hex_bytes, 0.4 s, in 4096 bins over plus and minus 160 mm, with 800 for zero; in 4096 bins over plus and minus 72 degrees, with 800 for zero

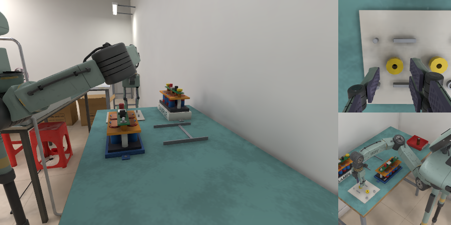R -187 220 848, 0 100 0, -96 0 -29, 40. Camera 284, 1 29 96, 100 -2 0

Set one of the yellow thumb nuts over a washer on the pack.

7FC7FE965800800800AA6
